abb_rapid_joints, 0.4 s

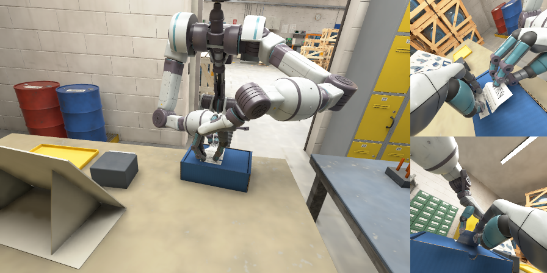R joints 39 10 -67 111 -82 -77 87, 590 142 118, 92 0 -40, 39 -21 90, 0, tips 22 49 153, 30 66 155, 5 64 154. L joints 85 51 -66 102 97 -65 -46, 671 144 100, 1 -1 -100, -5 100 -1, 21, tips 21 -38 153, 30 -81 155, 5 -78 154. Torso joints 459. Base. Camera 1319 291 498, -87 -23 -44, -28 96 6
T_ROB_R: MoveAbsJ [39.4,9.9,-67.5,111.3,-82.0,-76.7,86.9], vmax, fine, tool0;
T_ROB_R: g_MoveTo 0.0;
T_ROB_R: Set_thumb [22.0,48.6,152.6];
T_ROB_R: Set_index [30.3,65.9,154.8];
T_ROB_R: Set_middle [5.5,64.4,154.0];
T_ROB_L: MoveAbsJ [84.6,50.5,-66.0,101.8,96.7,-65.2,-45.6], vmax, fine, tool0;
T_ROB_L: g_MoveTo 21.2;
T_ROB_L: Set_thumb [21.4,-37.7,153.0];
T_ROB_L: Set_index [29.9,-80.8,154.6];
T_ROB_L: Set_middle [5.4,-77.9,154.4];
Set_torso [459.1];
Set_base [0.0,0.0,0.0];

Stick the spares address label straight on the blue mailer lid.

T_ROB_R: MoveAbsJ [39.6,9.9,-67.1,111.7,-81.5,-76.4,86.4], vmax, fine, tool0;
T_ROB_R: g_MoveTo 7.9;
T_ROB_R: Set_thumb [20.7,41.4,152.6];
T_ROB_R: Set_index [30.3,73.2,154.7];
T_ROB_R: Set_middle [5.5,71.8,154.0];
T_ROB_L: MoveAbsJ [84.4,50.5,-66.0,101.6,96.7,-65.1,-45.8], vmax, fine, tool0;
T_ROB_L: g_MoveTo 15.9;
T_ROB_L: Set_thumb [21.4,-37.4,152.9];
T_ROB_L: Set_index [30.0,-77.8,154.4];
T_ROB_L: Set_middle [5.1,-77.7,154.3];
Set_base [-0.1,0.1,0.0];
